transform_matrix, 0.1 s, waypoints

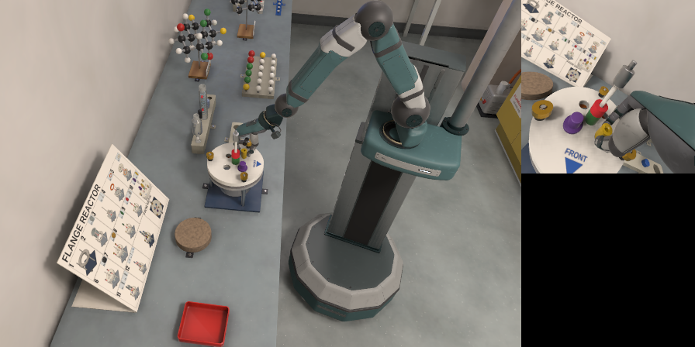R 252 -482 173, 18 -2 -98, 12 -99 4, 7, tips 15 30 124, 16 60 125, 7 44 69. Base. Camera 1177 -126 1173, -64 -20 -74, -35 93 5
matrix: 0.977 0.120 0.175 0.252 0.126 -0.992 -0.021 -0.482 0.171 0.042 -0.984 0.173; gripper: 0.007; thumb: 0.015 0.030 0.124; index: 0.016 0.060 0.125; middle: 0.007 0.044 0.069
base: 0.000 0.000 0.000

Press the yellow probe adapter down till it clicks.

matrix: 0.976 0.173 0.131 0.252 0.177 -0.984 -0.018 -0.482 0.126 0.041 -0.991 0.173; gripper: 0.000; thumb: 0.016 0.043 0.120; index: 0.018 0.048 0.121; middle: 0.007 0.044 0.068
